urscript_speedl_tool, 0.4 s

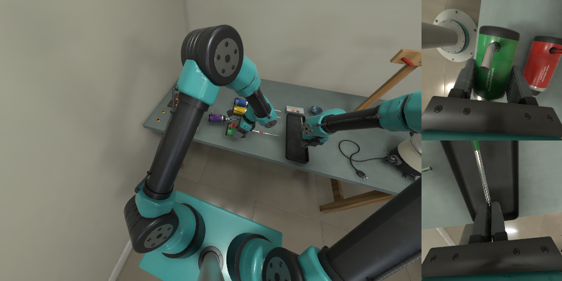R 479 599 395, 4 99 9, 95 -1 -30, 5. L 146 606 469, -39 92 -9, 27 21 94, 49. Camera 1490, 0 82 57, 100 0 0

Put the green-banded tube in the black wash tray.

speedl(in_tool([0.000, 0.000, 0.000, 0.00, 0.00, 0.00]), a=5) # right
rq_move(254) # right
speedl(in_tool([-0.037, 0.021, 0.100, 0.00, 0.00, 0.00]), a=5) # left
rq_move(160) # left
